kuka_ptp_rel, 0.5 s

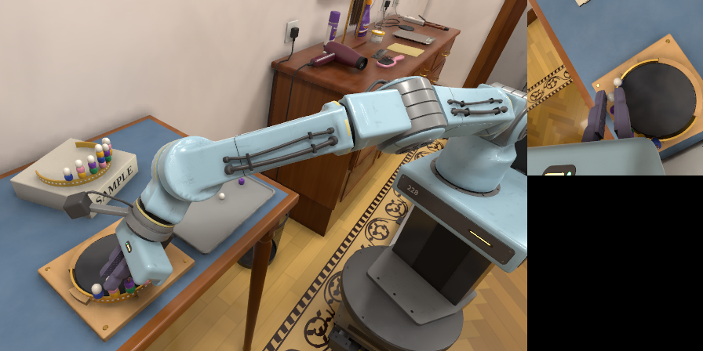R joints -4 74 -39 40 -109 -43 -21, 891 -88 859, 65 -1 -76, -2 -100 0, 12. Torso joints 476. Camera 905 257 1289, -49 -62 -61, -83 55 10

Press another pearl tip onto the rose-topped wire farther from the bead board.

PTP_REL {A1 0.46, A2 1.51, A3 0.09, A4 -1.52, A5 0.13, A6 0.01, A7 0.63}
GRIP(7.1)
